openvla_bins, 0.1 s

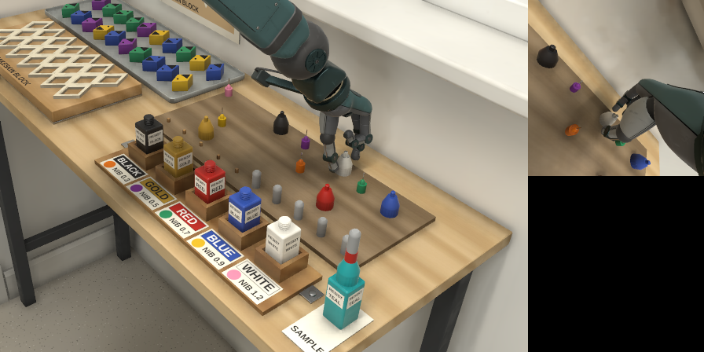R 125 -28 1036, 3 87 50, 74 -36 57, 21, tips 15 22 124, 16 72 125, 6 43 74. Camera 606, 6 -81 -58

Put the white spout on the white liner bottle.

128 129 129 128 128 128 37 128 128 128 128 128 128 128 128 128
